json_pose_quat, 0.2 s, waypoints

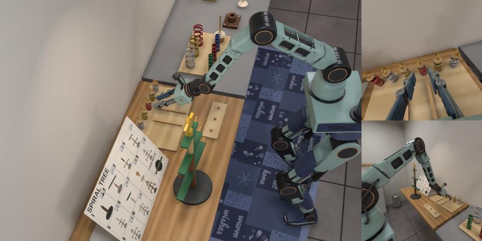R 739 -46 879, 77 -19 -61, -24 -97 0, 37. Base. Camera 540 1231 2435, 5 -60 -80, -100 -2 -5
{"arm": {"position": [0.739, -0.046, 0.879], "rotation": [0.052, 0.891, -0.106, 0.437], "gripper": 0.037}, "base": [0.000, 0.000, 0.000]}

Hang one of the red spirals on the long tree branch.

{"arm": {"position": [0.740, -0.047, 0.876], "rotation": [0.051, 0.891, -0.106, 0.438]}, "base": [0.000, -0.001, 0.000]}
